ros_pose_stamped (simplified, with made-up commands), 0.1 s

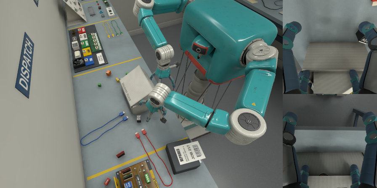R 348 38 79, 0 0 -100, 70 72 0, 126, tips 0 -73 123, 73 0 123, 0 71 124, -73 0 123. L 471 184 82, 1 -29 -96, 69 69 -20, 121, tips 0 66 123, 66 0 124, 0 -68 123, -67 0 123. Base. Camera 633 545 761, -17 -56 -81, -93 35 -5
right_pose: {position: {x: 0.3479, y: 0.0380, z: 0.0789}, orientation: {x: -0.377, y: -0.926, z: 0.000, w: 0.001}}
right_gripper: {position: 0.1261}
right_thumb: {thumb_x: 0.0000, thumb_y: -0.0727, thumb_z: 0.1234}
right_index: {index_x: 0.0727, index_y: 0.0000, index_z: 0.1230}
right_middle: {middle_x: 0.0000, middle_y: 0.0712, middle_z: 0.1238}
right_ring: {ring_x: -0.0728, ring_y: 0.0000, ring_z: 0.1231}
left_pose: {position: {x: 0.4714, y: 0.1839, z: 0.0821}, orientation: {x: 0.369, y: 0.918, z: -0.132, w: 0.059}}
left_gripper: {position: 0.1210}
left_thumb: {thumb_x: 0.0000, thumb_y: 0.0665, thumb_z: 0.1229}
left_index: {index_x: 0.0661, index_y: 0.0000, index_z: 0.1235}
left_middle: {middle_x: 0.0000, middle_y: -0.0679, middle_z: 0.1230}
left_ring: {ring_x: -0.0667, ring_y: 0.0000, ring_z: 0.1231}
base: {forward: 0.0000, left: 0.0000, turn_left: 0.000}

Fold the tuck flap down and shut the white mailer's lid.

right_pose: {position: {x: 0.3669, y: 0.0386, z: 0.0982}, orientation: {x: -0.378, y: -0.926, z: -0.001, w: 0.000}}
right_thumb: {thumb_x: 0.0000, thumb_y: -0.0728, thumb_z: 0.1233}
right_index: {index_x: 0.0719, index_y: 0.0000, index_z: 0.1230}
right_middle: {middle_x: 0.0000, middle_y: 0.0767, middle_z: 0.1213}
right_ring: {ring_x: -0.0757, ring_y: 0.0000, ring_z: 0.1222}
left_pose: {position: {x: 0.4702, y: 0.1853, z: 0.0705}, orientation: {x: 0.372, y: 0.919, z: -0.115, w: 0.052}}
left_gripper: {position: 0.1058}
left_thumb: {thumb_x: 0.0000, thumb_y: 0.0672, thumb_z: 0.1229}
left_index: {index_x: 0.0664, index_y: 0.0000, index_z: 0.1235}
left_middle: {middle_x: 0.0000, middle_y: -0.0485, middle_z: 0.1261}
left_ring: {ring_x: -0.0578, ring_y: 0.0000, ring_z: 0.1258}
